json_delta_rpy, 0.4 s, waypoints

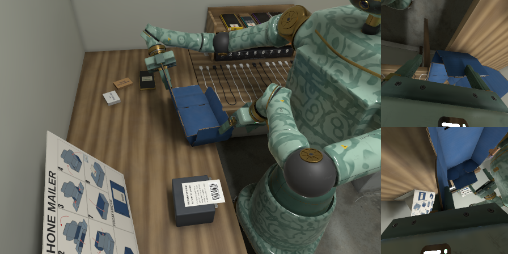R 483 -373 141, -3 81 -58, -97 11 21, 3. L 325 -113 103, 25 -39 -88, 96 0 27, 105. Base. Camera 717 423 766, -27 -65 -71, -93 36 3

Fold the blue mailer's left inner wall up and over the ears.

{"right": {"position": {"x": -39.7, "y": 4.9, "z": 4.2}, "rotation": {"roll": -1.9, "pitch": -15.6, "yaw": 0.5}, "grip": 0.00}, "left": {"position": {"x": 0.2, "y": -55.5, "z": -10.9}, "rotation": {"roll": 18.1, "pitch": -17.1, "yaw": -6.7}}, "base": {"forward": -0.1, "left": -0.1, "turn_left": 0.0}}
